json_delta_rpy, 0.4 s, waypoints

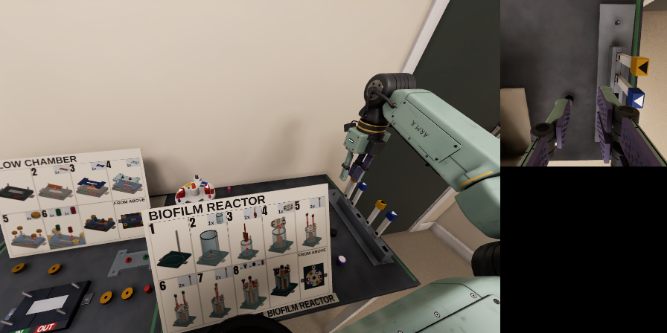R 653 -313 209, -1 0 -100, 14 -99 -1, 26. Base. Camera 243 -1 544, 80 0 -60, 0 -100 0

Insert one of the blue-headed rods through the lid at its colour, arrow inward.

{"arm": {"position": {"x": 7.2, "y": -65.2, "z": -7.4}, "rotation": {"roll": -0.5, "pitch": -0.1, "yaw": -0.6}}, "base": {"forward": -0.1, "left": -0.1, "turn_left": 0.0}}
